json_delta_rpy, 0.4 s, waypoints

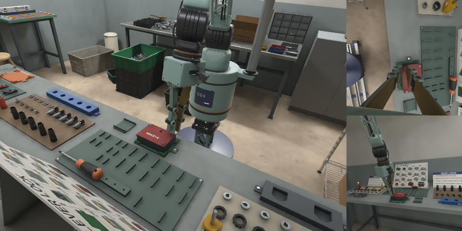R 706 120 928, 20 -1 -98, 96 -21 20, 16. Base. Camera 1242 420 1386, -72 -41 -56, -52 85 5

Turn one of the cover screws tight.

{"arm": {"position": {"x": 4.0, "y": -0.3, "z": 0.7}, "rotation": {"roll": -4.5, "pitch": 5.3, "yaw": 31.4}}, "base": {"forward": 0.0, "left": 0.1, "turn_left": 0.0}}
